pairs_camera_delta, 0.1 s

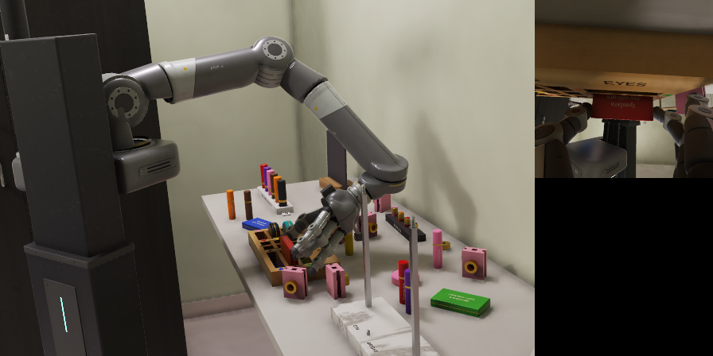R 63 155 1523, -80 60 -4, 22 22 -95, 94, tips 0 -62 176, 30 105 172, 0 55 178, -30 98 175. Base. Camera 593, -8 -97 -24

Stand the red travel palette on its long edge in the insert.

position x=+0 y=+8 z=+2 rotation rx=+0.0 ry=+0.0 rz=-0.1 grip=-15 thumb thumb_x=+0 thumb_y=+17 thumb_z=+0 index index_x=+0 index_y=+3 index_z=-2 middle middle_x=+0 middle_y=-25 middle_z=-3 ring ring_x=+0 ring_y=+0 ring_z=+0 | base forward=+0 left=+0 turn_left=+0.0
